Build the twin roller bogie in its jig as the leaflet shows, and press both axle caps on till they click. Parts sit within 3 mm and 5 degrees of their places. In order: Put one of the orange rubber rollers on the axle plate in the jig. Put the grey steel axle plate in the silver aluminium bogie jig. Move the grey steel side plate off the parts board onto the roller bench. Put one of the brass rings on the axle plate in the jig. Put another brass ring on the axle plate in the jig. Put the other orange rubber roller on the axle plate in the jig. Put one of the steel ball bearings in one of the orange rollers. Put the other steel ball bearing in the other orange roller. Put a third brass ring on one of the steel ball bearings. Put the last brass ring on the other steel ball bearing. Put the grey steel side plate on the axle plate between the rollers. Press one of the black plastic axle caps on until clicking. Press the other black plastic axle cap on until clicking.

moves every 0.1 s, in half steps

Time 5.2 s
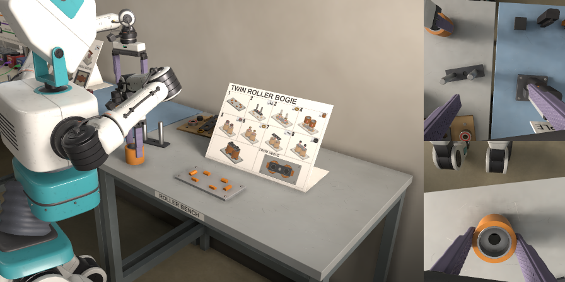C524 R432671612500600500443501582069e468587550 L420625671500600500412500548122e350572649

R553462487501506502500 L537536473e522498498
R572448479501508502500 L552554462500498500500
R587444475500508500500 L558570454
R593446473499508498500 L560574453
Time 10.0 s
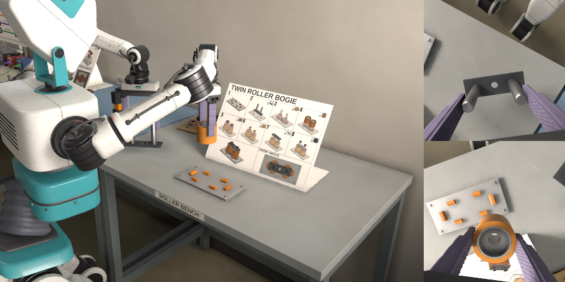C524 R498641593500600500462500592069e491577518 L439648615499600500400499507101e370564641

hold
L500494500
hold
B500500499
B502500493
B505500482
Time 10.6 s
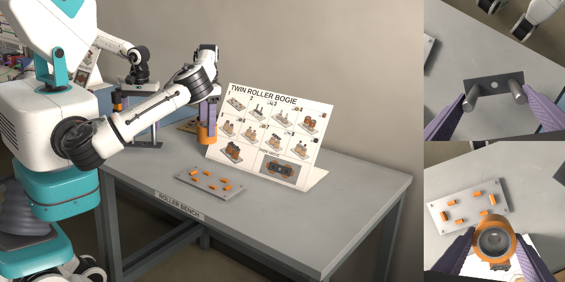C524 R499641592500600500463500593069e492577517 L439648615500600500400500508101e371564641

B509500469
B512499456
R500496497 L502496496 B515499446
R502496496 L502494496 B517499438
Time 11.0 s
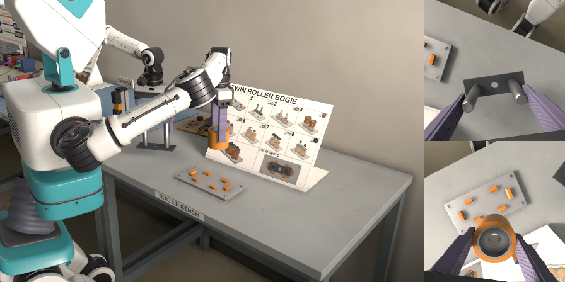C524 R510641579500600500474500597069e494577506 L454648610499600500402499520101e390564644

B518499431
R499496499500502500500 B519499427
B520499425
R498496499 B520499426
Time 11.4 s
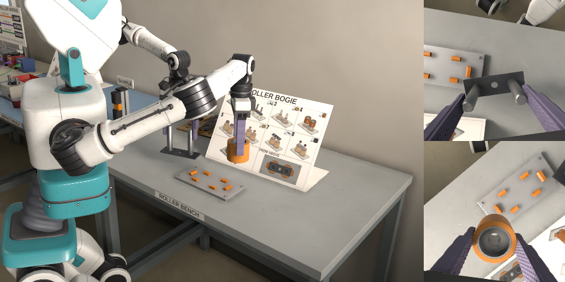C524 R526641554500600500497500600069e494577486 L478648596499600500409499541101e422564643

B519498429
B518498434
B516499442
B513500451
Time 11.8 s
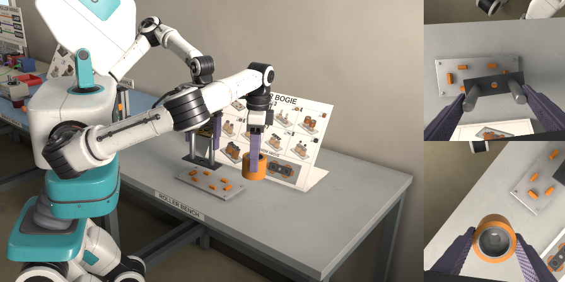C524 R535641528500600500517500599069e490577468 L497648579499600500419499559101e452564637

B510500463
R497496501 B506500475
R499496502 L498496501 B503500488
R499496504 L497496503
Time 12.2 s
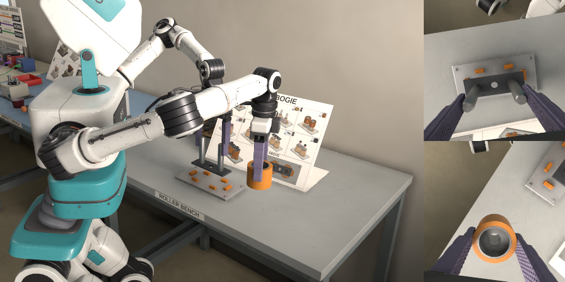C524 R537641517500600500525500597069e487577461 L503648571499600500424499565101e463564632

hold
R499496502500498500500
hold
R498496499
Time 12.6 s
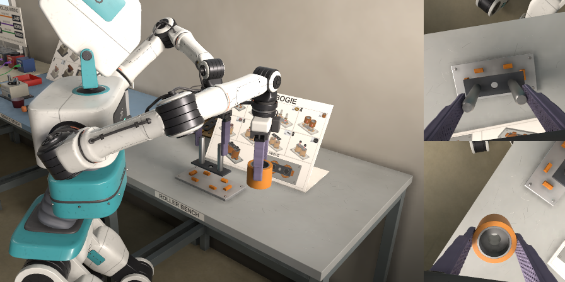C524 R537641518500600500524500597069e487577462 L503648571500600500424499565101e463564633

hold
hold
L498510499
L496524499
L494530500
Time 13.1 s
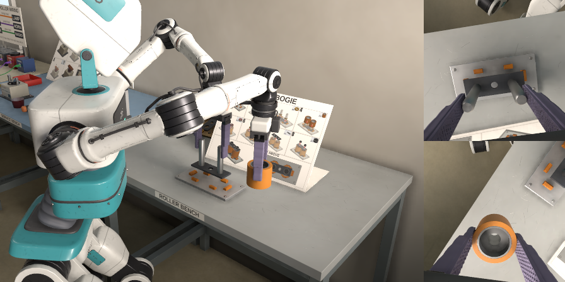C524 R537641518500600500524500597069e487577462 L502651571500600500424500565101e464565633

L494526498
L496514499
L498500499500498500500
hold
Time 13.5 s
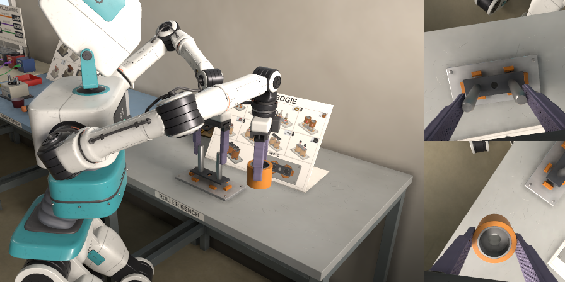C524 R537641518500600500524500597069e487577462 L502656571500600500424499565101e465567633

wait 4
L498494499
hold
hold
L498504499
L498516501500502500500
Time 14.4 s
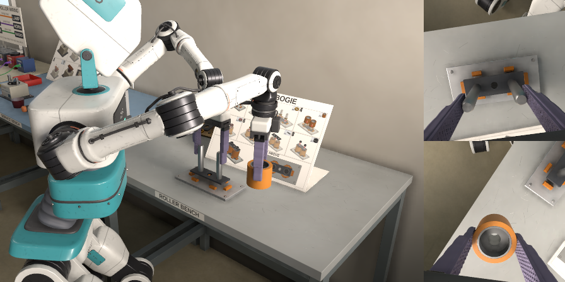C524 R537641518500600500524500597069e487577462 L502656571500600500423500564101e465567633

L498520501
L500520500500500500512
L498512499
hold
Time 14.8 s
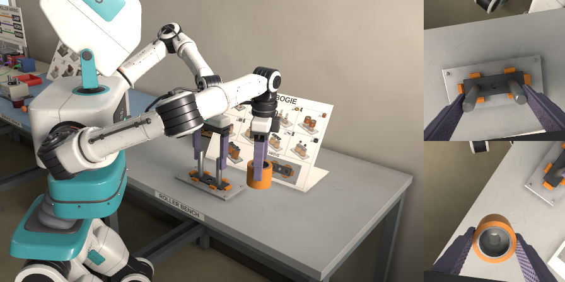C524 R537641518500600500524500597069e487577462 L502661571500600500424500565108e466569633

L500500500500500500500
L499502502
hold
hold
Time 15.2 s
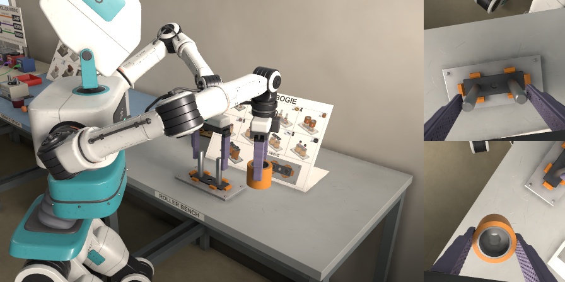C524 R537641518500600500524500597069e487577462 L502661571500600500424500565113e466569633

hold
L500484500e492488498
L498466501
L492442508
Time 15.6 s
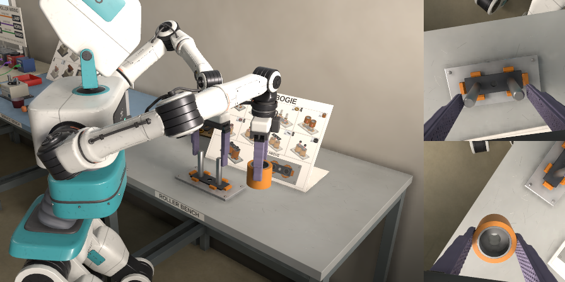C524 R537641518500600500524500597069e487577462 L501656572500600500424500565113e465567633

L485424523501498498500
L473430553502498499500
L459450582502498499460e430494566
L452470597502496499460e421508576
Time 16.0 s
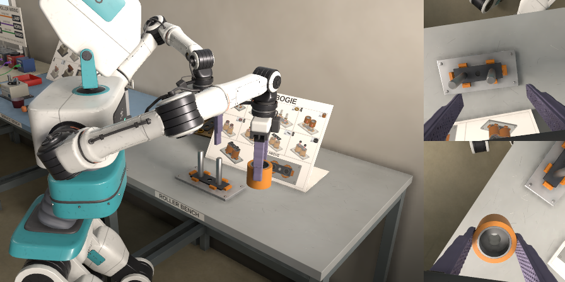C524 R537641518500600500524500597069e487577462 L495642585502600501423501563113e453564643

L451484601504496499460e424530579
L453494603e430558582
L454502606504498499460e429570576
L457506609504496499473e424574566
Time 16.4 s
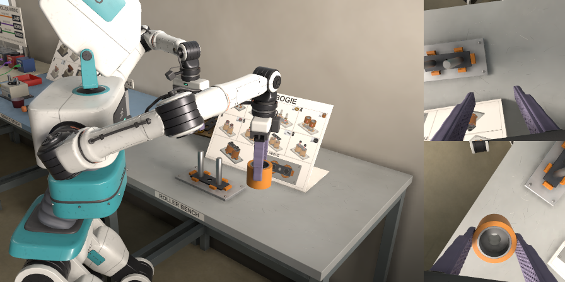C524 R537641518500600500524500597069e487577462 L484641607504600503421501562062e436575661

L462510608504496499500e428586557
L471514610504496499500e436594544
L479518614506496500500
L489520615506496500500
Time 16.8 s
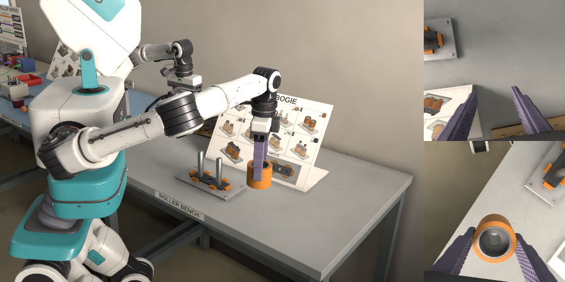C524 R537641518500600500524500597069e487577462 L479644631505600504420501560061e420595672

L502520613506496500500
L513522611
L523524612504496499500
L530526610505496497500
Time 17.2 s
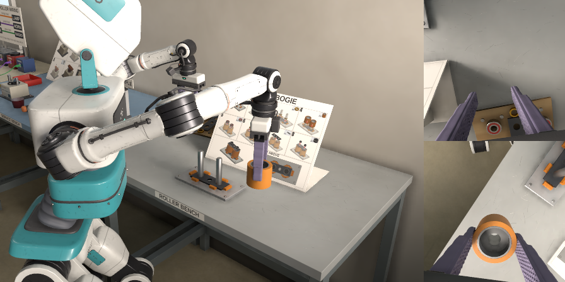C524 R537641518500600500524500597069e487577462 L482649655505600506418501558061e412607673

L537528608507496498500
L543528605507496498500
L548530605
L548532605505496497500
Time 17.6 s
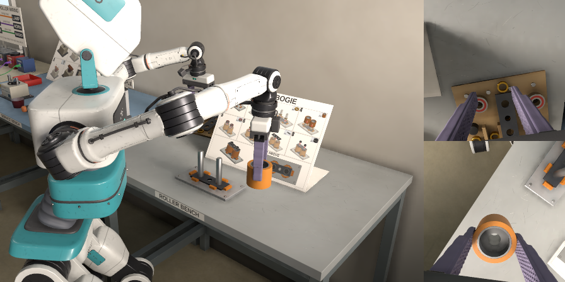C524 R537641518500600500524500597069e487577462 L491655677506600508417501556061e413606673

L546532602505496497500
L544534597505498495500
L538536587505498495500
L526532563505498497500
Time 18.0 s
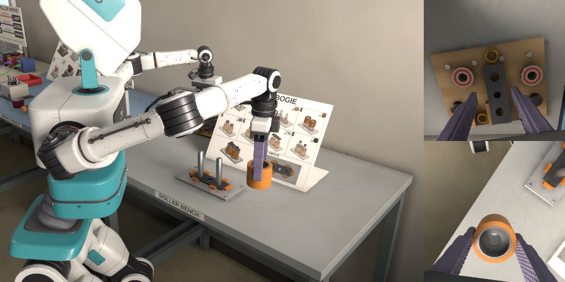C524 R537641518500600500524500597069e487577462 L499663696507599510416501554061e420602673

L514524539
L507512519
L502504507502498499500
hold
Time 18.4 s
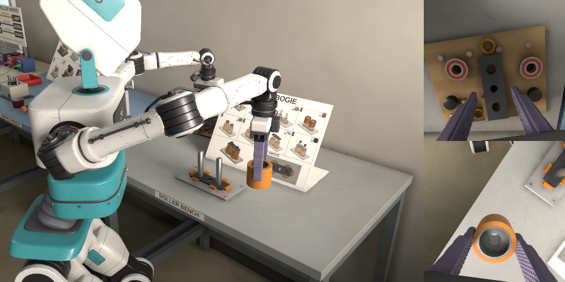C524 R537641518500600500524500597069e487577462 L501665700508599511415501553061e423601672

hold
L502510501504500501500
L502520501506500502500
L501532502506498502500
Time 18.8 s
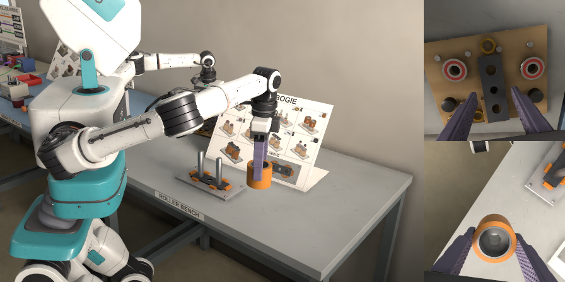C524 R537641518500600500524500597069e487577462 L501668700507599514415499553061e423602672

L501538504506498502500
L503534503
L503522503502500499460
L501512502501500498460
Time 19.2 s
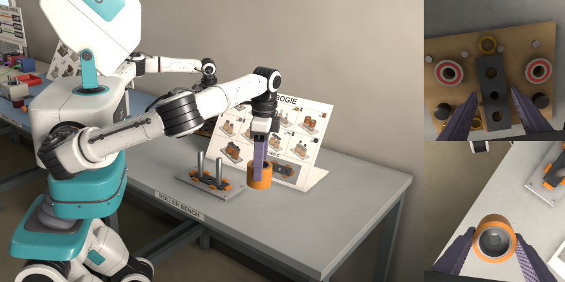C524 R537641518500600500524500597069e487577462 L501675701507598517415497552061e424603672

L499506502500500500460
hold
L500500500500500500460
L498500499500500500490
L500500500500500500490
L500500500500500500490
